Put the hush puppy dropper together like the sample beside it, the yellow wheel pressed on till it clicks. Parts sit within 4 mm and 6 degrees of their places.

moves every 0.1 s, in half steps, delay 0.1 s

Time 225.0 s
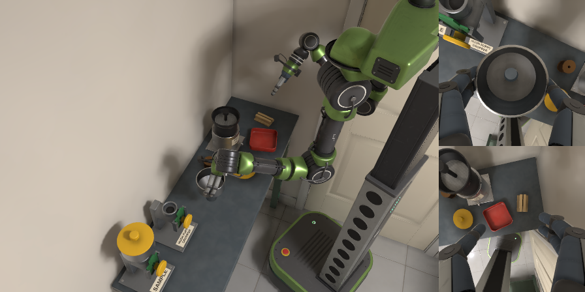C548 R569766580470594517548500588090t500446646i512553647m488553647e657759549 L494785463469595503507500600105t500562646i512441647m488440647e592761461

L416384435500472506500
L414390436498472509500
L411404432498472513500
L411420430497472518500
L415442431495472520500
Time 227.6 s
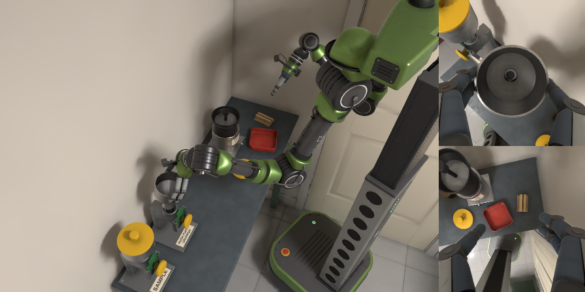C548 R569766580470594517548500588090t500446646i512553647m488553647e657759549 L463762439452587487473500596105t500562646i512441647m488440647e565756452

L511528503
L509524502499500502500
L506512500501500498500
L504506501502500491500
L495500497504500484500
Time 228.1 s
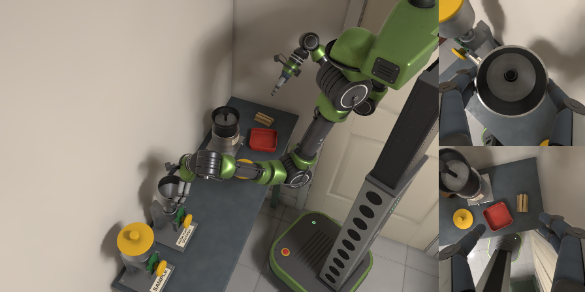C548 R569766580470594517548500588090t500446646i512553647m488553647e657759549 L464767439450586487474500596105t500562646i512441647m488440647e570758454

L486498496506500477500
L479500494507500475500
L477504494508500477500
L481506493505500482500
L486506496504500486500
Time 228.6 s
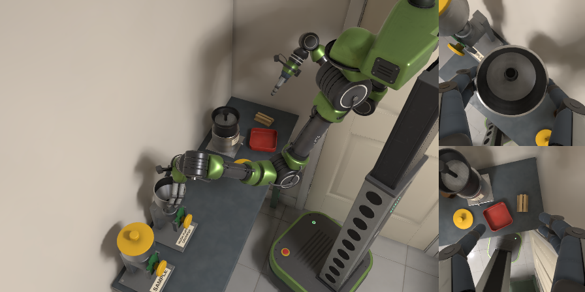C548 R569766580470594517548500588090t500446646i512553647m488553647e657759549 L461768439463592490474500596105t500562646i512441647m488440647e562755451

hold
hold
L502496499
hold
hold
L502500499
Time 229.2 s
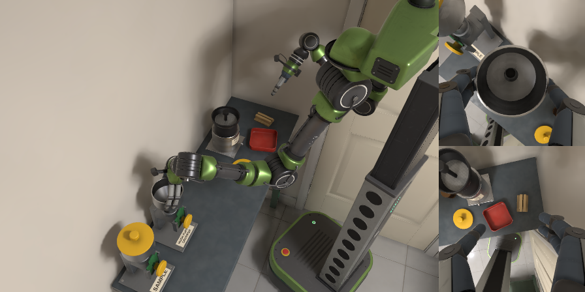C548 R569766580470594517548500588090t500446646i512553647m488553647e657759549 L459769438467594491474500596105t500562646i512441647m488440647e557753450

L499502498499500498500
L498506499
L497506497499500496500
hold
L500502500t500487501i500511501m500511501
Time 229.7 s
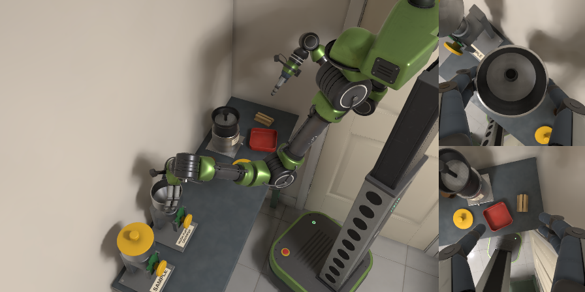C548 R569766580470594517548500588090t500446646i512553647m488553647e657759549 L458770438468594491474500596105t500562646i512441647m488440647e556753450

Lt500496501i500504501m500504501
Lt500501500i500499500m500499500
Lt500502500i500498500m500498500
L502500499t500503500i500497500m500497500
Lt500504500i500496500m500496500
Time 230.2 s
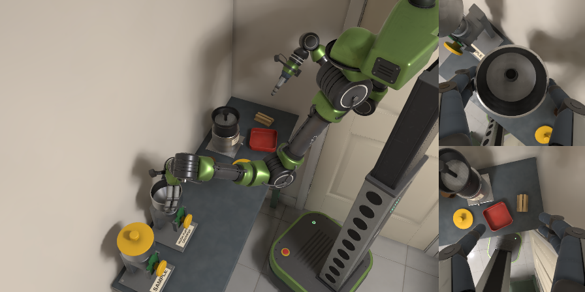C548 R569766580470594517548500588090t500446646i512553647m488553647e657759549 L458771438469595491474501596109t500565645i512439647m488438647e556752450

L504498499t500510500i500488500m500489500
Lm500490500
hold
hold
hold
